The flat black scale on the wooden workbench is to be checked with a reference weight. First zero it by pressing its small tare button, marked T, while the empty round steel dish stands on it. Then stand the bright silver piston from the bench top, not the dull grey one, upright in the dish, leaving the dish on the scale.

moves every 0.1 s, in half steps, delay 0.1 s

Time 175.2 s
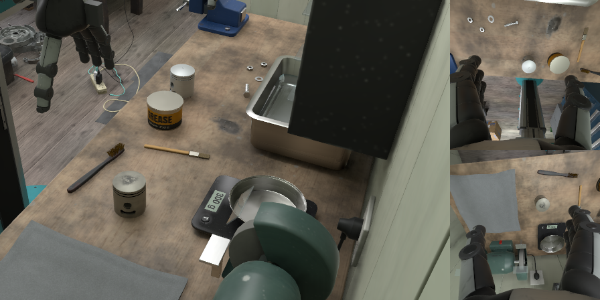C538 R451607437500600500534500594126t500425645i523574647m500574647r477574647e370563425 L510616558500600500467500406126t500576645i523426647m500426647r477426647e491570638

hold
R508512503501496498500
R520528510502490494500
R537550518503482490500
R550568523505474486500
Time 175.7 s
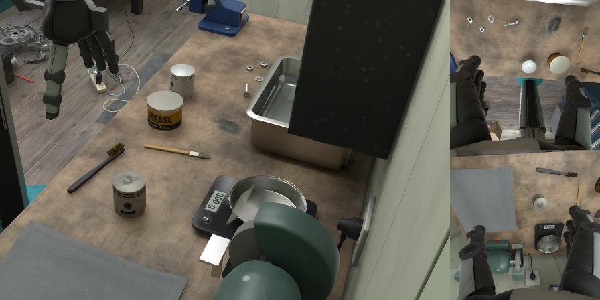C538 R455612438503600501529498596126t500425645i523574647m500574647r477574647e371565425 L510616558500600500467500406126t500576645i523426647m500426647r477426647e491570638

R558578526507470485500
R559582528508470483500
R559584528511470483500
R561584526511468483500e536534499
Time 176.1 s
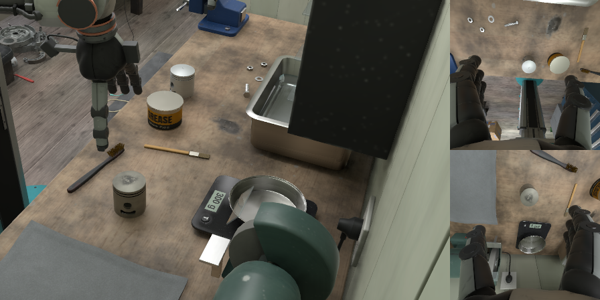C538 R467629444512599508507491599126t500425645i523574647m500574647r477574647e377571424 L510616558500600500467500406126t500576645i523426647m500426647r477426647e491570638

R561584526511468483500
R561584526512468484500
R559584528511466486500
R562584527513466487500
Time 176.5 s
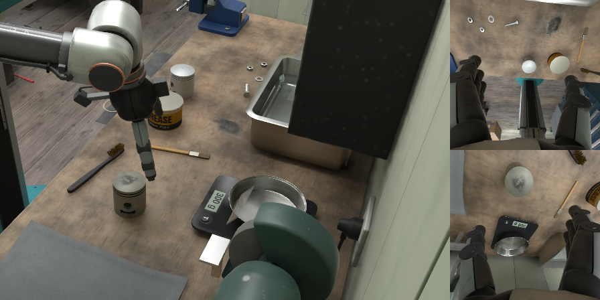C538 R480647450519596520481483597126t500425645i523574647m500574647r477574647e387579424 L510616558500600500467500406126t500576645i523426647m500426647r477426647e491570638

R561584526514468485500
R559582525513470487500
R549568522511474488500
R535550517509482492500
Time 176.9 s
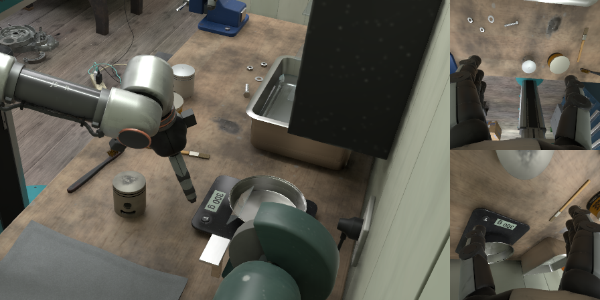C538 R493664456520592534457477588126t500425645i523574647m500574647r477574647e399592428 L510616558500600500467500406126t500576645i523426647m500426647r477426647e491570638

R521528509504490495500
R508510503502496497500
hold
hold
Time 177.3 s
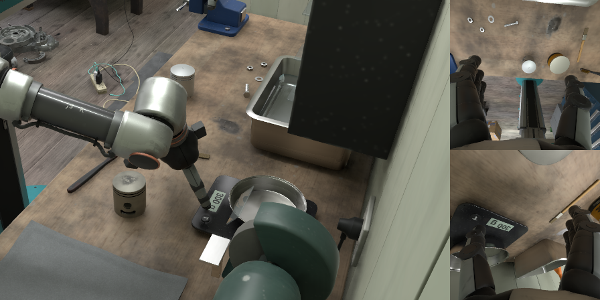C538 R497669458520590538451475583126t500425645i523574647m500574647r477574647e404599431 L510616558500600500467500406126t500576645i523426647m500426647r477426647e491570638

hold
R501504498
R501508498
R501510498
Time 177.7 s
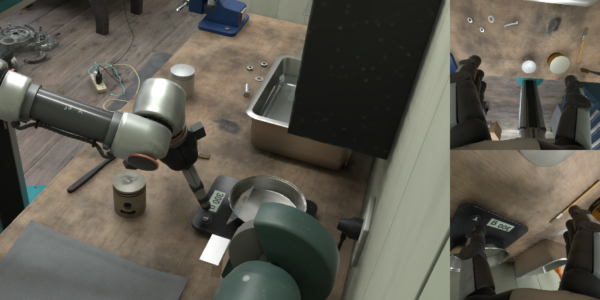C538 R497670458521590538451476584126t500425645i523574647m500574647r477574647e404599430 L510616558500600500467500406126t500576645i523426647m500426647r477426647e491570638

R501510498
R501510498
R501510498
R500510500
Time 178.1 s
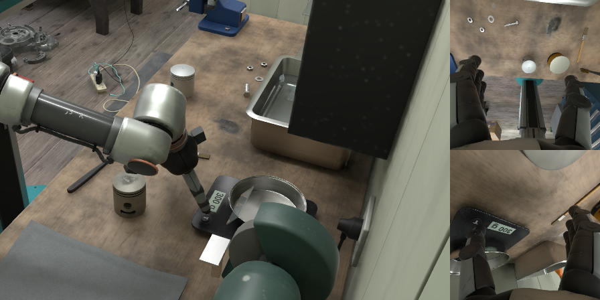C538 R497672457521590538451476584126t500425645i523574647m500574647r477574647e404600431 L510616558500600500467500406126t500576645i523426647m500426647r477426647e491570638

R500510500
R500510500
R500510500
R500510500
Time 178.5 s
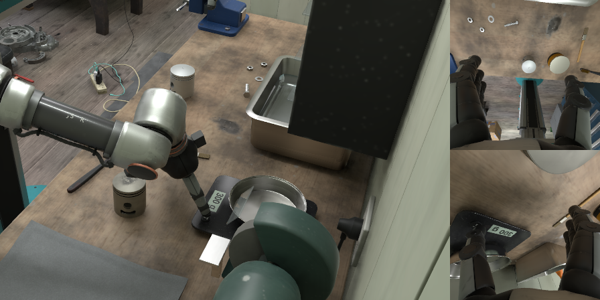C538 R497674457521590538451476584126t500425645i523574647m500574647r477574647e405602431 L510616558500600500467500406126t500576645i523426647m500426647r477426647e491570638

R500510500
R500512500
R500500500
hold
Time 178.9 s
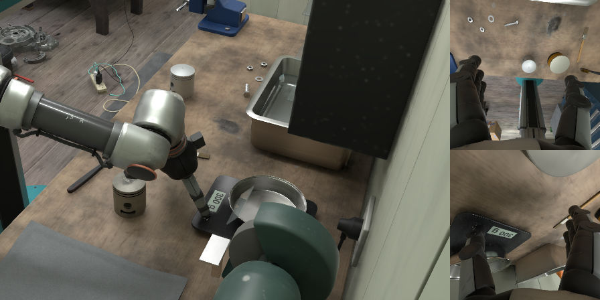C538 R497675458521590537451477584126t500424645i523574647m500574647r477574647e405602431 L510616558500600500467500406126t500576645i523426647m500426647r477426647e491570638

hold
hold
hold
hold
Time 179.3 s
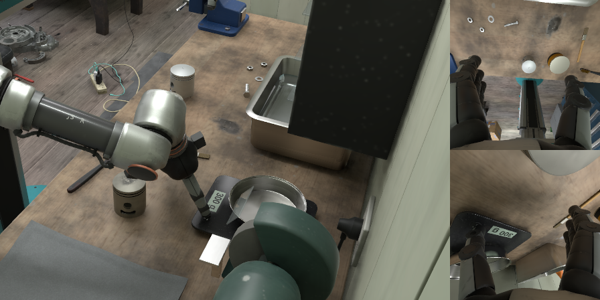C538 R497675457521590538451476584126t500424645i523574647m500574647r477574647e405602431 L510616558500600500467500406126t500576645i523426647m500426647r477426647e491570638

hold
R498480506500498500500t500506500i500495500m500495500r500495500
R495458519500498497500t500512500i500489500m500489500r500489500
R492448547499498492500t500512500i500489500m500489500r500489500
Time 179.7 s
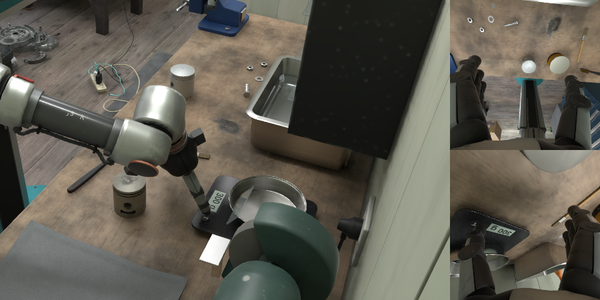C538 R497672458521590538450477583126t500427645i523570647m500570647r477570647e404601431 L510616558500600500467500406126t500576645i523426647m500426647r477426647e491570638

R486450575500496487500t500506501i500501500m500501500r500501500
R481460591500496487500t500509502i500497501m500497501r500497501
R481474601501494488500t500499500i500496500m500496500r500496500
R481484604503494487500t500500499i500497499m500497499r500497499
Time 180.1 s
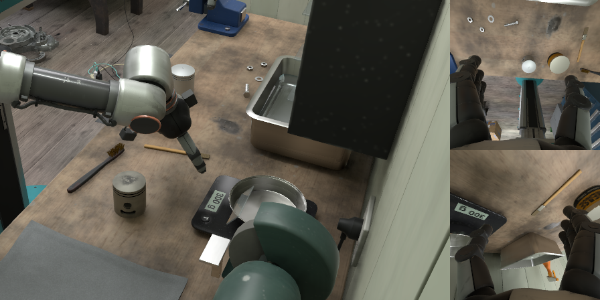C538 R494662475528588537446482582109t500437646i523564648m500564648r477564648e400595428 L510616558500600500467500406126t500576645i523426647m500426647r477426647e491570638

R481490604501496486500t500500498i500498499m500498499r500498499
R478490604501496486500t500507500i500498500m500498500r500498500e514480508
R478490604503494487500t500519502i500491502m500491502r500491502e523472515
R478490604503494487500t500499500i500500499m500500499r500500499e531472521
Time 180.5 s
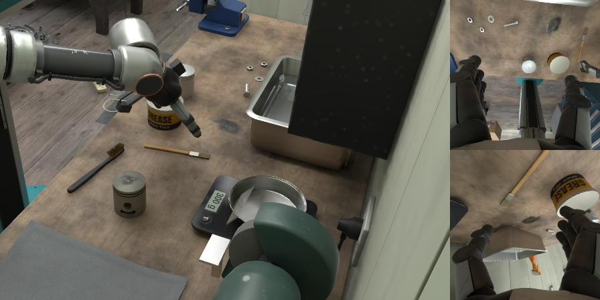C538 R490660498536585539442488580102t500440646i523560647m500560647r477560647e402591429 L510616558500600500467500406126t500576645i523426647m500426647r477426647e491570638

R478490604503496487500t500504500i500496500m500496500r500496500e535476524
R481490604503496487500t500492498i500504499m500504499r500504499e541474529
R481492604503496487500e551466542
R478494604503496487500e553468546
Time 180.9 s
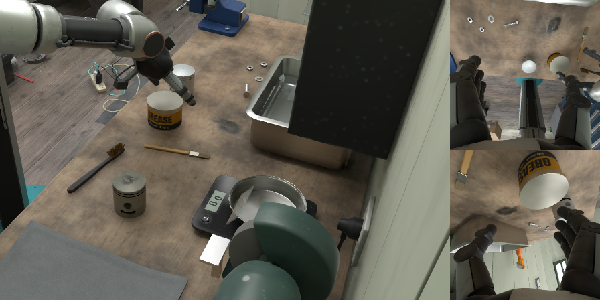C538 R486658521544580541438493578098t500442646i523558647m500558647r477558647e410585435 L510616558500600500467500406126t500576645i523426647m500426647r477426647e491570638

R478498604503496487500e555478550
R481506601504498488500
R484510593503498490500
R485514572502498491500
